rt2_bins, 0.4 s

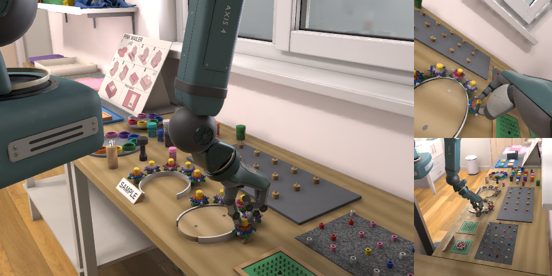R 413 -139 794, 6 9 -99, 84 -54 0, 3, tips 15 34 124, 16 60 125, 7 44 69. Camera -199 -489 1207, 77 55 -34, 58 -82 -1

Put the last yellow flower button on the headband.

0 128 128 128 128 128 128 241 128 125 128 128 132 129 128 128 128
